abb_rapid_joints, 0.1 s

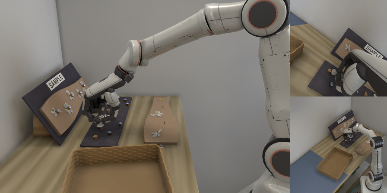R joints 72 11 104 23 42 -65, 335 -542 56, 2 -1 -100, 77 -64 2, 0, tips 24 54 154, 26 78 157, 9 61 103, -14 57 92, -30 56 83. Torso joints 321. Base. Camera 699 259 482, -54 -77 -35, -82 58 -1
MoveAbsJ [71.8,11.0,103.9,22.8,42.4,-65.0], vmax, fine, tool0;
g_MoveTo 0.0;
Set_thumb [24.5,53.6,154.4];
Set_index [26.1,78.0,156.8];
Set_middle [9.2,61.3,102.7];
Set_ring [-13.7,57.4,91.6];
Set_little [-29.9,56.1,82.5];
Set_torso [321.2];
Set_base [0.0,0.0,0.0];

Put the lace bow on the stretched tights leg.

MoveAbsJ [73.2,9.0,105.8,18.1,38.6,-53.8], vmax, fine, tool0;
Set_thumb [24.5,54.3,154.2];
Set_index [26.2,77.1,156.2];
Set_middle [9.1,61.5,103.1];
Set_ring [-13.8,57.4,91.5];
Set_little [-29.9,56.1,83.5];
